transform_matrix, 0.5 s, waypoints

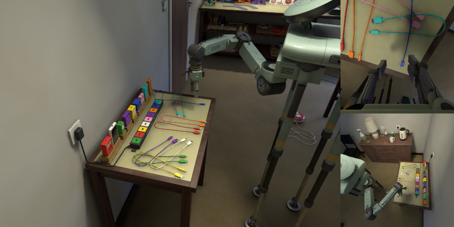R 617 61 112, -3 -2 -100, 52 -86 0, 54. Base. Camera 200 1275 872, 35 -73 -58, -90 -43 0
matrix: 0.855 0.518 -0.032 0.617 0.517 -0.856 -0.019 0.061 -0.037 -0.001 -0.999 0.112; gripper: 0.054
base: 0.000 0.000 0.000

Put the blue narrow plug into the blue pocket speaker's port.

matrix: 0.935 0.352 -0.036 0.596 0.352 -0.936 -0.011 0.016 -0.038 -0.002 -0.999 0.025; gripper: 0.022
